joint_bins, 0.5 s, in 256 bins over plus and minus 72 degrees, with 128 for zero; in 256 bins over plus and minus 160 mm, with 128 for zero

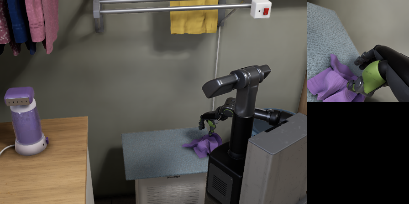R joints 100 97 79 122 -112 -54 32, 474 -286 132, 7 1 -100, 100 0 7, 40, tips 16 22 113, 25 79 114, 7 79 114, -12 46 64, -26 44 58. Torso joints 494. Camera -578 814 1149, 70 -52 -50, -60 -80 -1

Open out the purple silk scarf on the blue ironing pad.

119 102 117 122 96 122 181 129 128 128 128 128 128 128 128 128 128 128 128 128 128 128 128 128
